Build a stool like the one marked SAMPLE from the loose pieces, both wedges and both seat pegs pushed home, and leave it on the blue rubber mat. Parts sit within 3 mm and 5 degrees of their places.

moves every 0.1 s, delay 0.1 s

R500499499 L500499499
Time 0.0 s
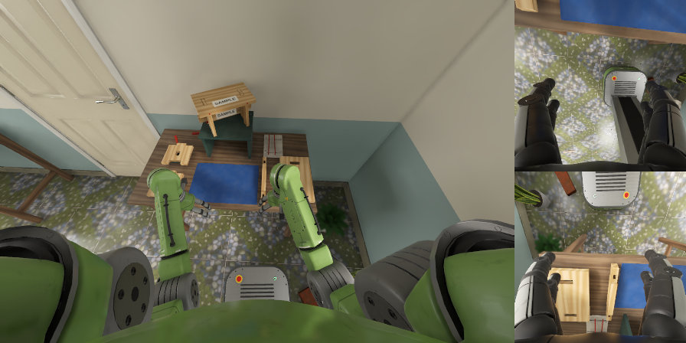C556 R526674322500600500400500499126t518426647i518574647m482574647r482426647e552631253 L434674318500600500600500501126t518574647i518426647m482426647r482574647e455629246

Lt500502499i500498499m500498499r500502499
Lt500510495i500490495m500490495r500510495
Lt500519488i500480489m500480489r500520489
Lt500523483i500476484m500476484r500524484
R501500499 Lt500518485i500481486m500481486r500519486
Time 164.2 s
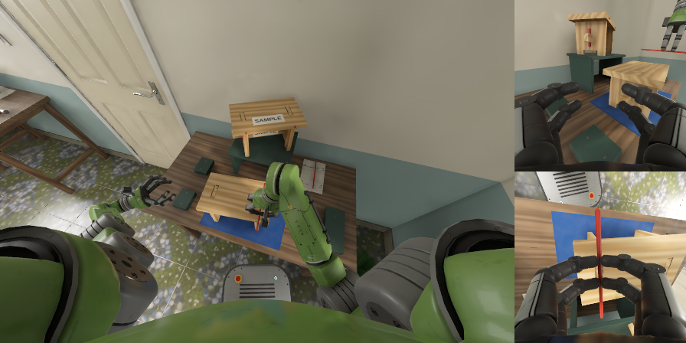C556 R501651308478597507404477517000t518491630i518508630m482508631r482491631e555623246 L408665342589500546546500411056t518536636i518464636m482463647r482538646e404619280

R440512465499500505500
R441512465499501505500
R440512466500501505500
R440512467500500506500
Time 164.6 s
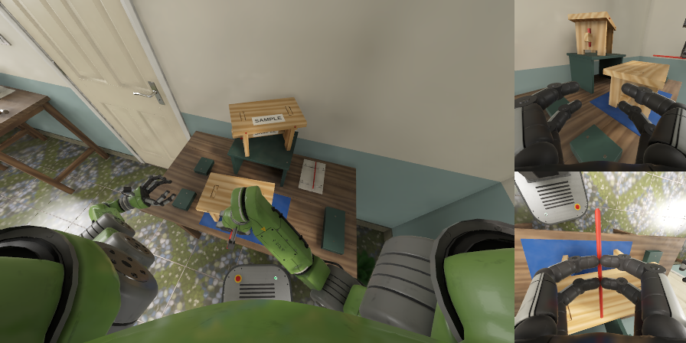C556 R477656294473596507406472518000t518491630i518508630m482508631r482491631e551629250 L408664342589500546546500411056t518536636i518464636m482463647r482538646e405619279

R441512468499500506500
R448513473499500505500
R456515479
R467518489500500503500
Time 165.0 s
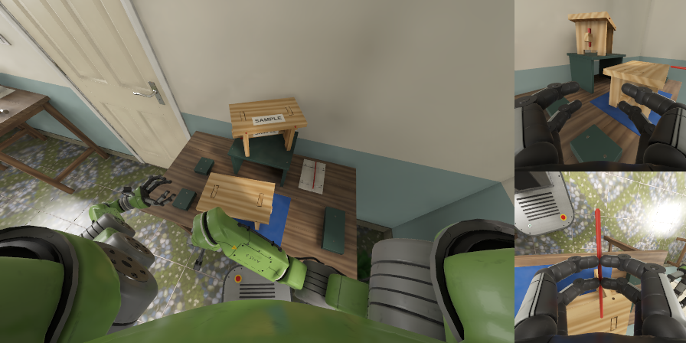C556 R455662284468595507407468518000t518491630i518508630m482508631r482491631e541632253 L408664342589500546546500411056t518536636i518464636m482463647r482538646e405619279

R477518497
R487515501
R493509501
R497505500
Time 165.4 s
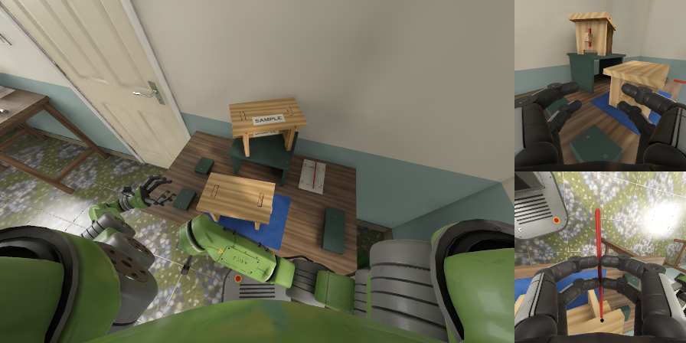C556 R448667283467594507408466519000t518491630i518508630m482508631r482491631e538633254 L408664342589500546546500411056t518536636i518464636m482463647r482538646e405619279

hold
hold
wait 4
R501500500r500507495
hold
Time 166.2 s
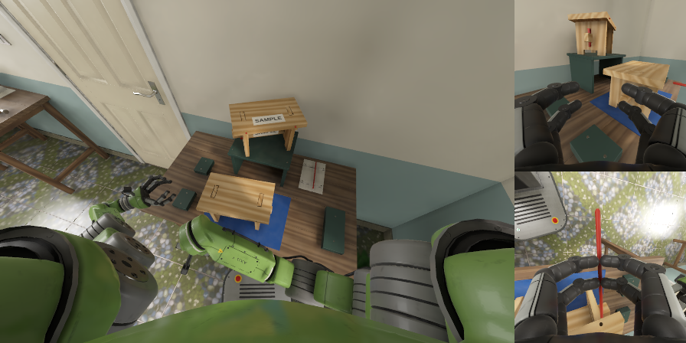C556 R448668284466594507408466518000t518491630i518508630m482508631r482491631e538634254 L408664342589500546546500411056t518536636i518464636m482463647r482538646e405619279

hold
hold
R502499501
R503498503
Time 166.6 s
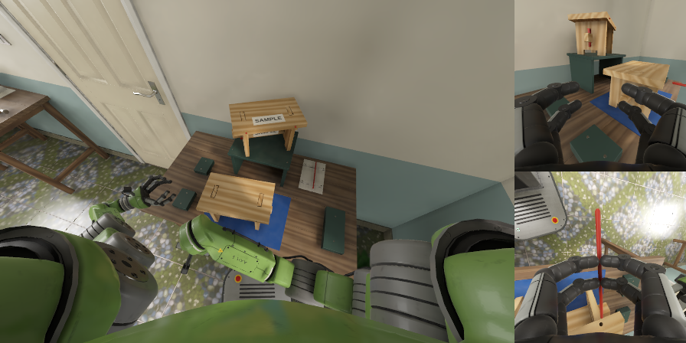C556 R448669284466594507408466518000t518491630i518508630m482508631r482491631e538634254 L408664342589500546546500411056t518536636i518464636m482463647r482538646e405619279

R503498505500501500500
R503498506
R503499507
R503499507
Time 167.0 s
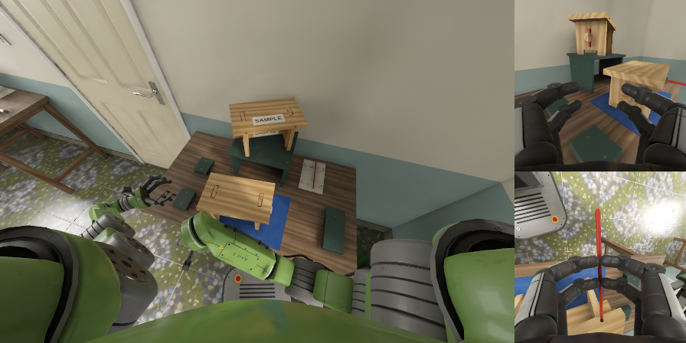C556 R449668287467594507408466519000t518491630i518508630m482508631r482491631e537634255 L408664342589500546546500411056t518536636i518464636m482463647r482538646e405619279

R503500507
R503499507
R502499506
R502499504
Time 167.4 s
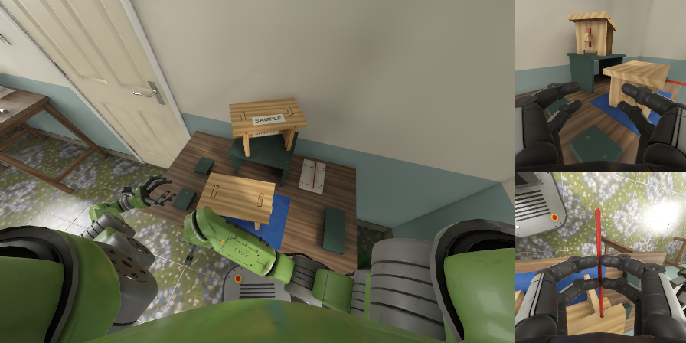C556 R449668290466594507408466519000t518491630i518508630m482508631r482491631e537633256 L408664342589500546546500411056t518536636i518464636m482463647r482538646e405619279

hold
R501500500
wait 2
R502500504
R504500510
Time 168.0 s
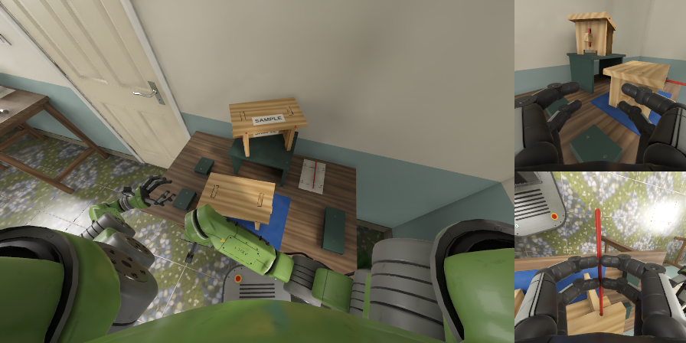C556 R449668291467594507408466519000t518491630i518508630m482508631r482491631e537633256 L408664342589500546546500411056t518536636i518464636m482463647r482538646e405619279

R505500516
R506499521i500496498r500507496
R505499522
R505500520
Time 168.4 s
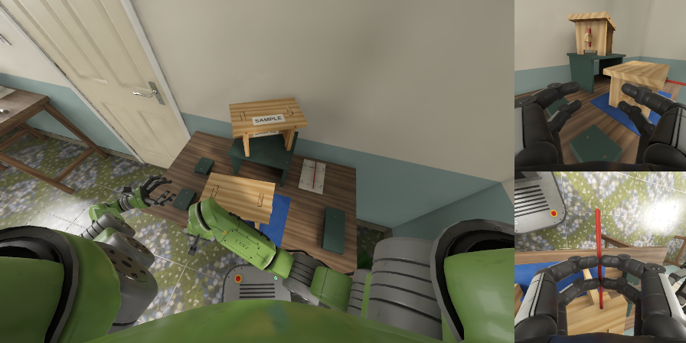C556 R451668298467594507408466519000t518491630i518508630m482508631r482491630e536633259 L408664342589500546546500411056t518536636i518464636m482463647r482538646e405619279

R505500518
R505499516
R504499512
R503500508
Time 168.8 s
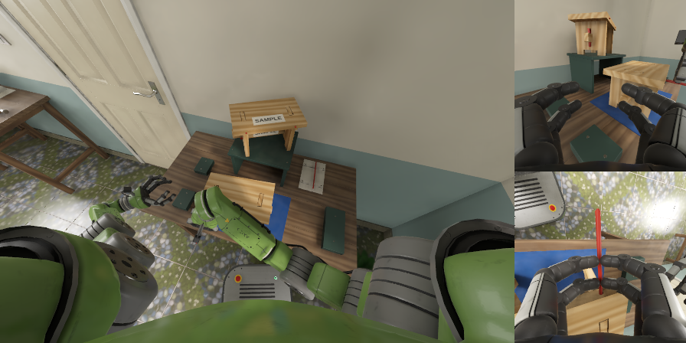C556 R452668306467594507408466519000t518492630i518508631m482508631r482491630e535632261 L408664342589500546546500411056t518536636i518464636m482463647r482538646e405619279

hold
hold
hold
Rt500501499i500498499m500497498r500503498
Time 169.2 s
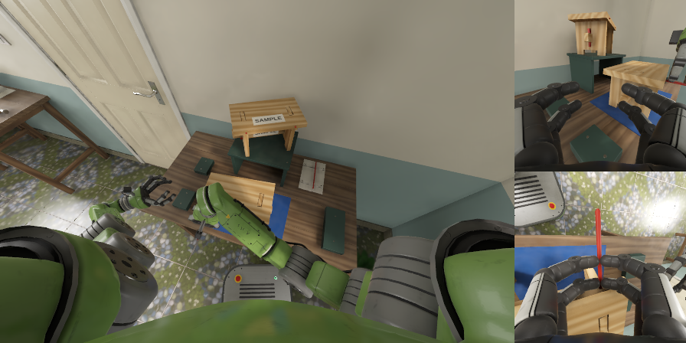C556 R453668307467594507408466519000t518492630i518508631m482508631r482491630e535632261 L408664342589500546546500411056t518536636i518464636m482463647r482538646e405619279

Rt500501500i500499500m500499500r500501500
Rt500499500i500501500m500501500r500499500
Rt500498500i500502500m500502500r500498500
Rt500497500i500503500m500503500r500497500
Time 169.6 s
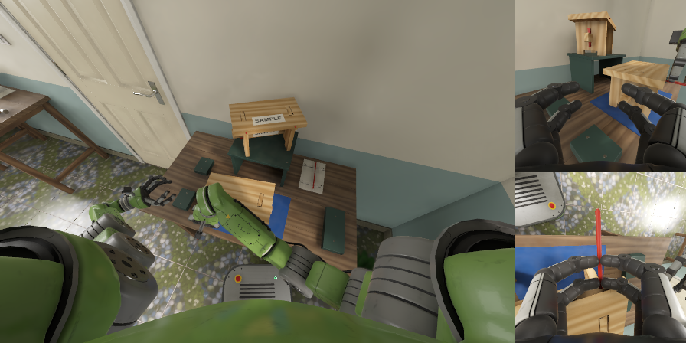C556 R453668307467594507408466519002t518491630i518509631m482509631r482491630e535632261 L408664342589500546546500411056t518536636i518464636m482463647r482538646e405619279

R501499498t500495500i500505500m500505500r500495500
R499499490t500495500i500506500m500506500r500494500
R497499480499500501500t500496500i500505500
R495499467497500501500
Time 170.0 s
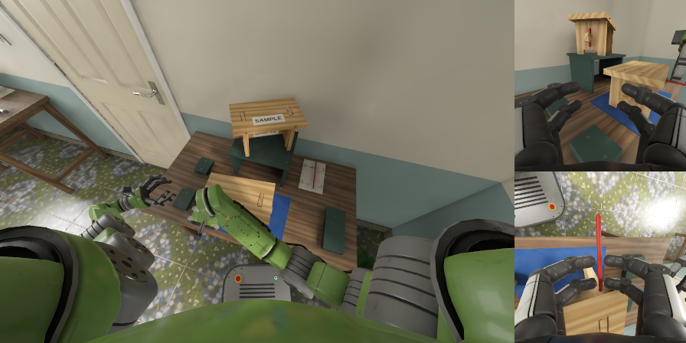C556 R452668305467594507408466519012t518486630i518514631m482514631r482486630e535632261 L408664342589500546546500411056t518536636i518464636m482463647r482538646e405619279

R493498459496500501500e505500489
R492498454496500501500e505500489
R492499455497500501500e505501489
R494499464497499501500e503502492
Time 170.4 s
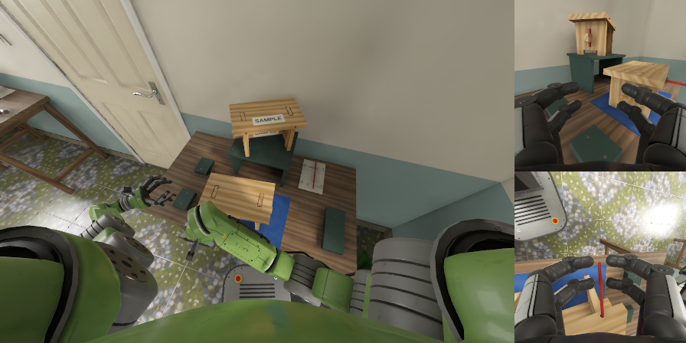C556 R449668288465594503409466521015t518484630i518516631m482516631r482484630e537633256 L408665342589500546546500411056t518536636i518464636m482463647r482538646e405619280

R496499474e501501495
R498499486498500501500e500501498
R499499493e500500499
hold
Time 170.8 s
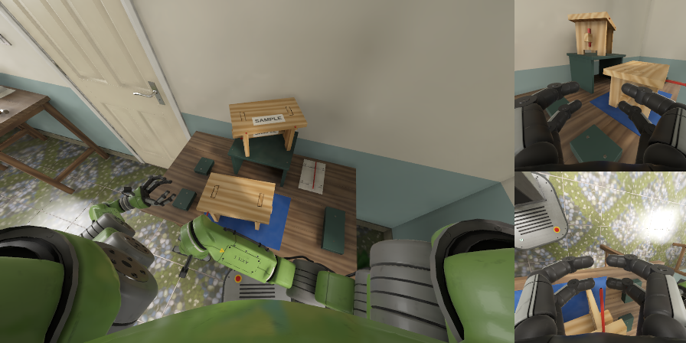C556 R447668279464593500409465522015t518484630i518516631m482516631r482484630e538634254 L408665342589500546546500411056t518536636i518464636m482463647r482538646e405619280

hold
hold
R496501501
R491502503501500500500
R488502506502500499500
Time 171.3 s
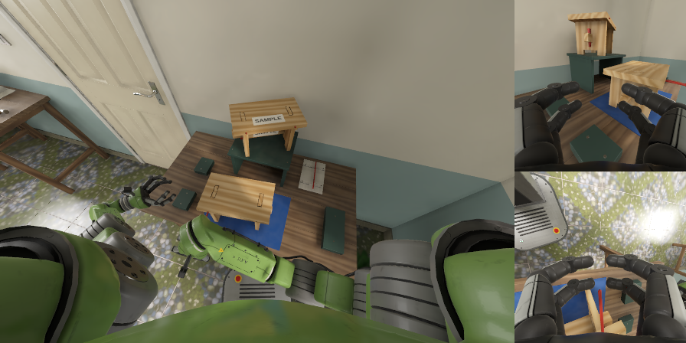C556 R446668280464593500409465522015t518484630i518516631m482516631r482484630e538634254 L408665342589500546546500411056t518536636i518464636m482463647r482538646e405619280

R490502508502500499500
R495501511502500500500
R502500514502500500500
R505499517502500500500
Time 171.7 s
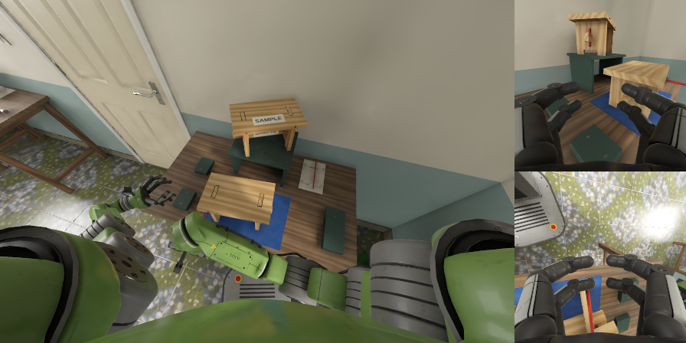C556 R443669285465594503408466521015t518484630i518516631m482516631r482484630e534633256 L408665342589500546546500411056t518536636i518464636m482463647r482538646e405619279

R506499520502500500500
R506500522503500500500
R506500522503500499500
R506500522
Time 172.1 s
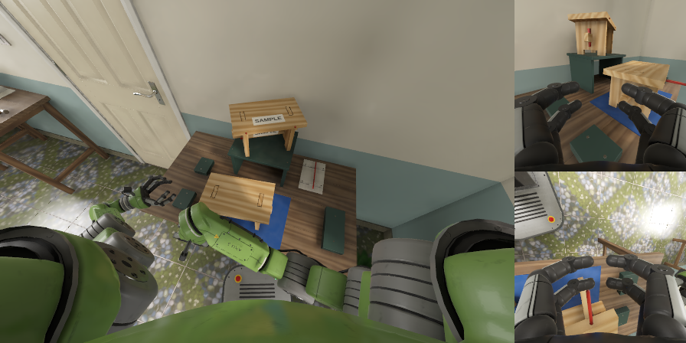C556 R444669294466594505408466520015t518484630i518516631m482516631r482484630e533632258 L408665342589500546546500411056t518536636i518464636m482463647r482538646e405619279

R506499522502500499500
R506500521503500500500
R506499521503500500500
R506499520
